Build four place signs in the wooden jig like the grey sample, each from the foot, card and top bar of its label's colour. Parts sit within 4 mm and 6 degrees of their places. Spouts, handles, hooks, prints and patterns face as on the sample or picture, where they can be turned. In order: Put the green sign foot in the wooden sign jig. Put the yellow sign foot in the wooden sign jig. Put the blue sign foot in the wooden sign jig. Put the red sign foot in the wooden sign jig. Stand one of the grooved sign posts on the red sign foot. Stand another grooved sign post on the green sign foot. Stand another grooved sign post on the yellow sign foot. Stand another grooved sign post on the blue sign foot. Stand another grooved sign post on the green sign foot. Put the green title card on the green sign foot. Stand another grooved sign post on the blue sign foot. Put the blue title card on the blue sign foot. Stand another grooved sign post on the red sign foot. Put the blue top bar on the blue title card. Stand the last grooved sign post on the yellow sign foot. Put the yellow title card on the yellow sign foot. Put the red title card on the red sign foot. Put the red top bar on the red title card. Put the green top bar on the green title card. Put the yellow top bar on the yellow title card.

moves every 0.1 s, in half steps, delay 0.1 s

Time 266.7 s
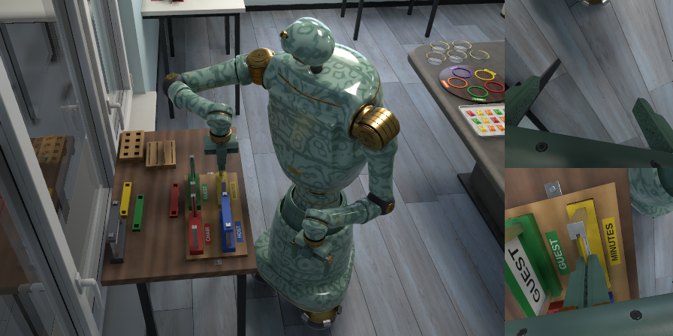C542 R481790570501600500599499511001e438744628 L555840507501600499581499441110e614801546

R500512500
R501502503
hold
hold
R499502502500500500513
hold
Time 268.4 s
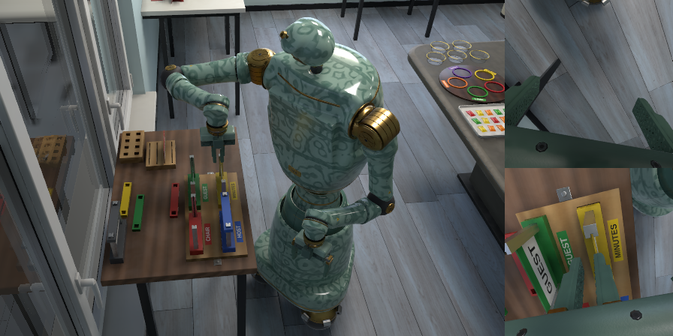C542 R475778575500600500599500511014e436735635 L555840507501600499581499441110e614801546

R430484564499498502500
R428496563
R428502565501500503500
R428506565
R427506567501500503500
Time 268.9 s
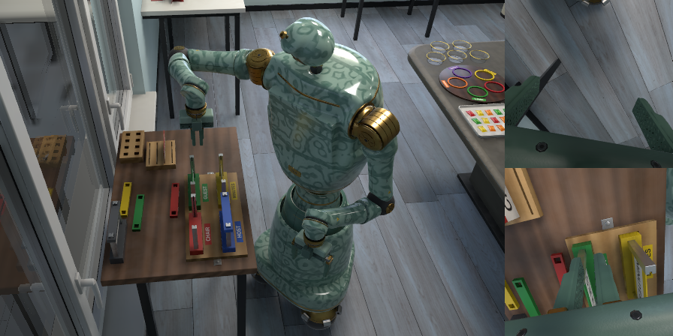C542 R455777592499600499599501512014e442732664 L555840507500600499581499441110e614801546

R428504565
R428504565501500504500
R428506565
R428512563501498503500
R432518560
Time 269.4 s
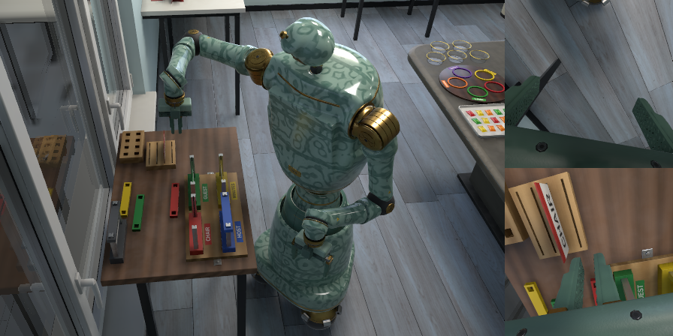C542 R434779610497600499599503512014e452726682 L555840507500600499581499441110e614801546

R441528551
R454538541
R473540522499500502500
R489532507
R500516500
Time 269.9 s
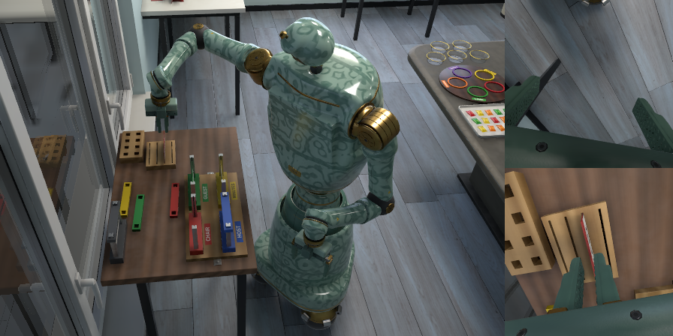C542 R424789619497600499599503512014e456724686 L555840507501600499581499441110e614801546

hold
R502500501
hold
hold
R501510498501500503500
R500520500
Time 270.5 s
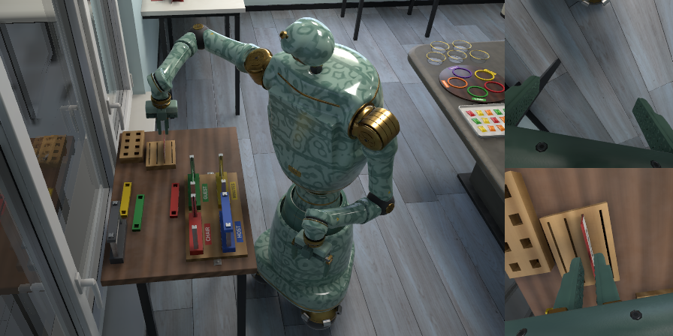C542 R424790619496600499599504512014e455725686 L555840507501600499581499441110e614801546

R500528500
R500530500
R500526500
R500520500
hold
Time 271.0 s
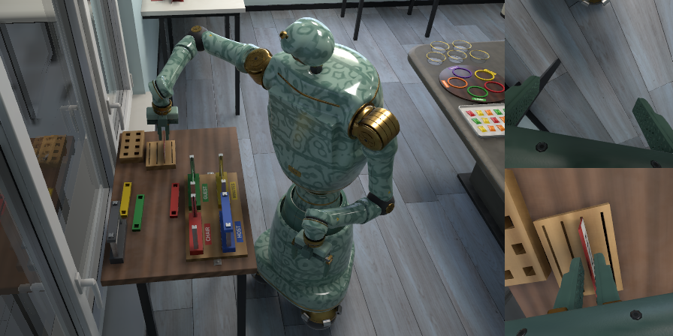C542 R424797619495600499599505512014e455726685 L555840507501600499581499441110e614801546

R500502500
hold
R502500501500500500486
hold
hold
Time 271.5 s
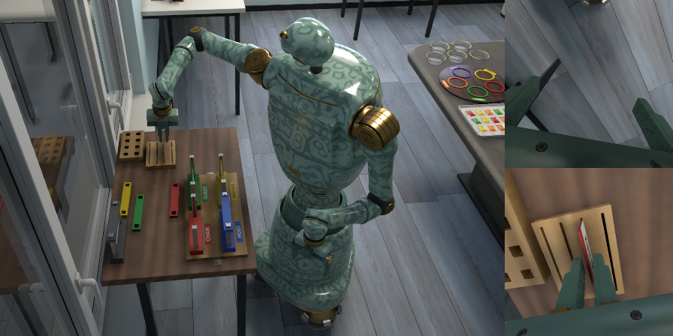C542 R424798619495600499599505512001e455726685 L555840507501600499581499441110e614801546

hold
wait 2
R502482501
R503462499
R508442490
R514428473
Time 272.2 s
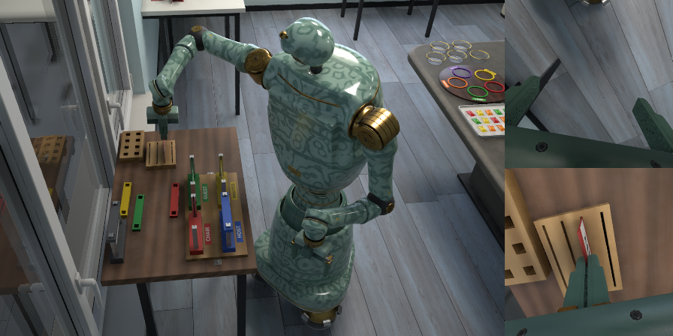C542 R424793619495600499599505512001e455725685 L555840507501600499581499441110e614801546

R523432449
R529444425
R534460412501500498500
R536470405
R535476402e454518405
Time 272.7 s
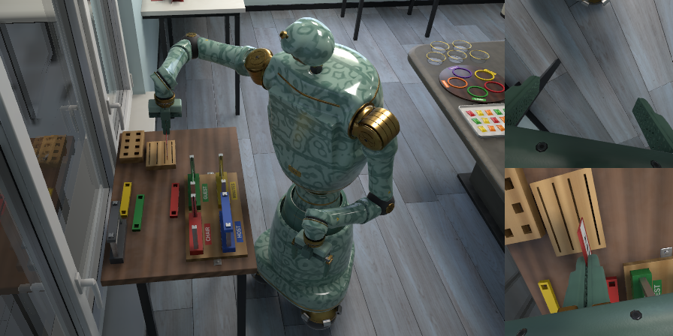C542 R432777601496600499599504512001e445732670 L555840507501600499581499441110e614801546

R535478402501502498500
R538480401
R538482401499500497500
R537480403
R537478403
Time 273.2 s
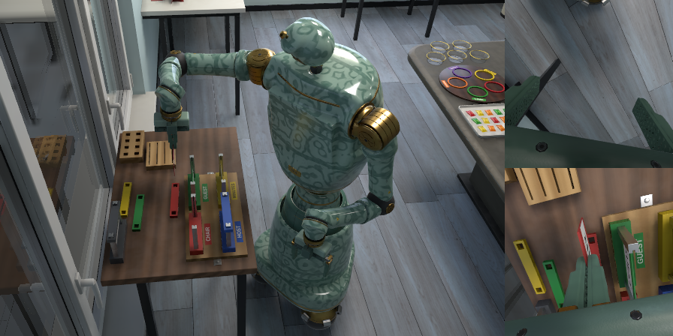C542 R441772573497600500599503512001e436732641 L555840507501600499581499441110e614801546

R536478405
R536480405499500497500
R536480405e512488400
R537480403499502497500e520490403
R537480403e527488401
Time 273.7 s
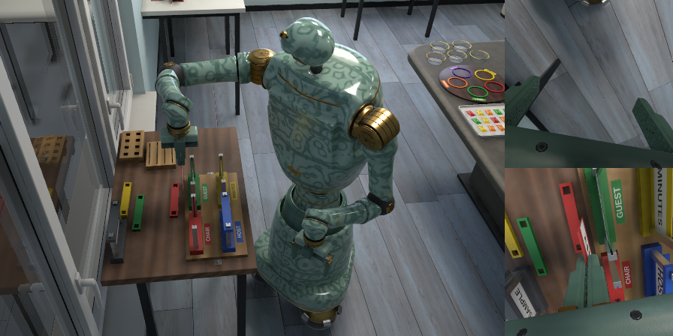C542 R451766547498600501599502512001e438727612 L555840507501600499581499441110e614801546

R535482402
R533486408498500499500
R530492415
R520506445498500499500
R509518474
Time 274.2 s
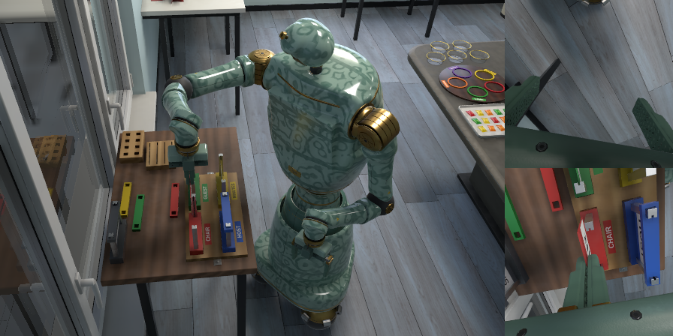C542 R461762522499600501599501511001e448724590 L555840507501600499581499441110e614802546

R502516490
hold
R502500501498500499500
hold
R499500502
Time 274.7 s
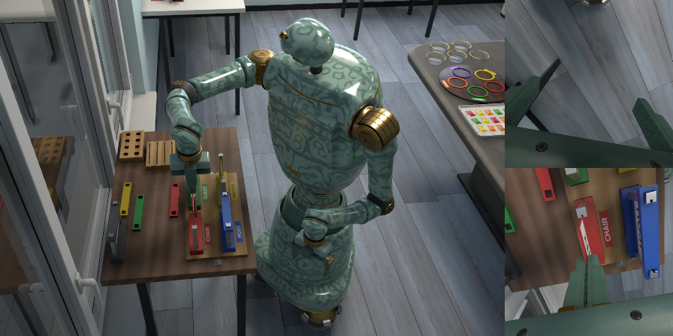C542 R461765519500600500599500511001e449726589 L555840507501600499581499441110e614802546

R499506502
R499514502
R499516502
R500518500
R500524500
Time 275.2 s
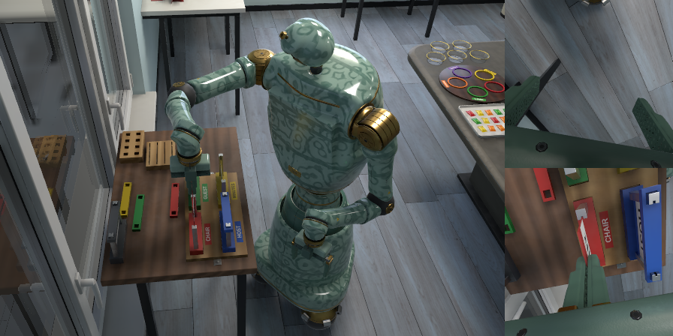C542 R461768520500600500599500511001e449729590 L555840507501600499581499441110e614802546

R502532501e503534503
R499540502498500499500e503538503
R502546501e502536505
R502548501500500500500
R502548501
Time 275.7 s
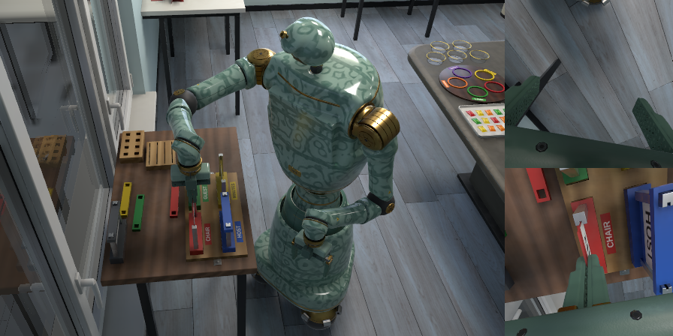C542 R461779520500600500599500511001e449738590 L555840507501600499581499441110e614801546

R499546502
R499544502
R500534500
R502522501
R502512501
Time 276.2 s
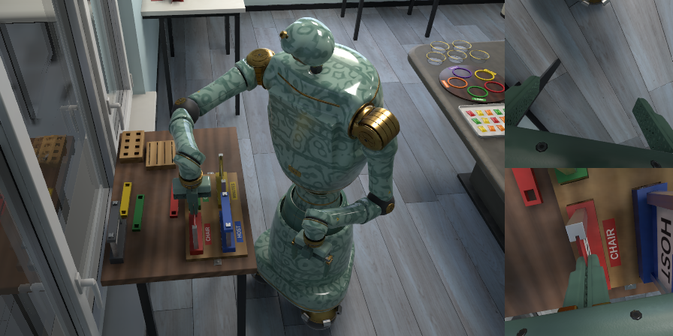C542 R461790520500600500599500511001e451745591 L555840507501600499581499441110e614801546

hold
hold
R500504500500500500513
hold
hold
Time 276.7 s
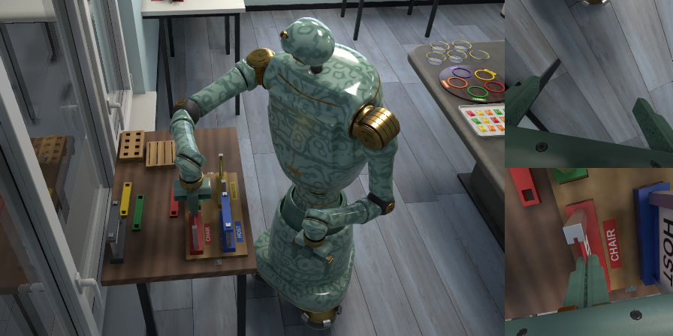C542 R461791520500600500599500511014e451745591 L555840507501600499581499441110e614801546

hold
R501496503
hold
hold
hold
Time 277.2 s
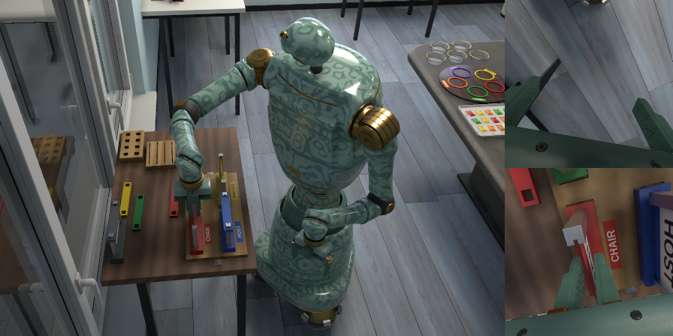C542 R461791520500600500599500511014e451745591 L555840507501600499581499441110e614801546

R500482500
R499464502
R492444516
R481432534500502500500
R466442558
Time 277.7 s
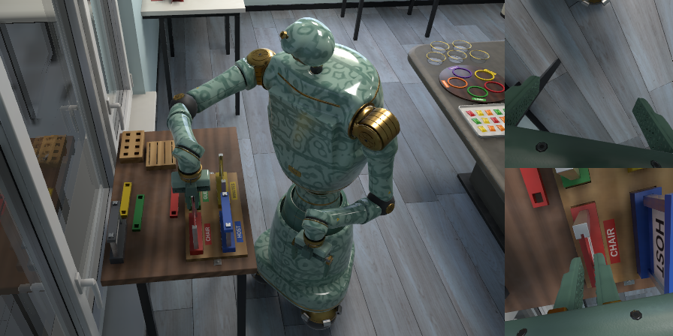C542 R459780523500600500599500510014e447737594 L555840507500600499581499441110e614801546

R455462577e462484571
R449482588501502498500
R449498588501502498525
R451518584502502501500
R454542579
